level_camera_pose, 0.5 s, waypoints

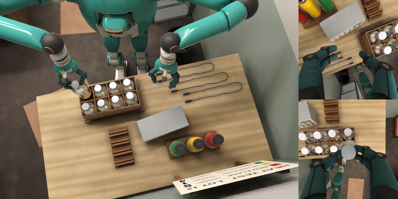R -312 951 276, 6 94 -33, -98 -1 -20, 26, tips 0 -22 145, 12 22 147, -12 20 146. L 61 971 289, -6 94 -33, -98 1 21, 54, tips 0 36 145, 12 -35 147, -12 -35 146. Base. Camera 1238, 0 98 21, 100 0 0
R422738319506594467402499480026t500500500i500500500m500500500 L515743322494594467402501521054t500500500i500500500m500500500 B500500500

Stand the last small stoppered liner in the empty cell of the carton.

R422756319507594466402500480012t500513496i500489497m500491497 L515743322494594467403502523055
